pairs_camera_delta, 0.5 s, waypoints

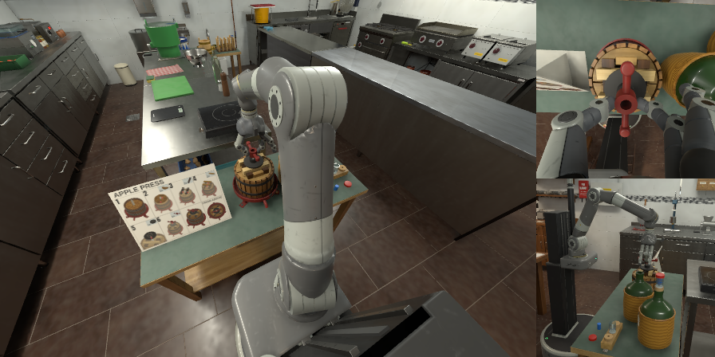R -70 -128 813, 1 66 75, 92 -30 25, 31, tips 0 -28 175, 30 96 176, 0 26 178, -30 94 176. Base. Camera 834, 0 -66 -75

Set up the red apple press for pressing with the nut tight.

position x=-1 y=-1 z=+1 rotation rx=+0.0 ry=-0.3 rz=-0.2 grip=+119 thumb thumb_x=+0 thumb_y=-64 thumb_z=+1 index index_x=+0 index_y=-5 index_z=+2 middle middle_x=+0 middle_y=+54 middle_z=+3 ring ring_x=+0 ring_y=-3 ring_z=+2 | base forward=+0 left=+0 turn_left=+0.0
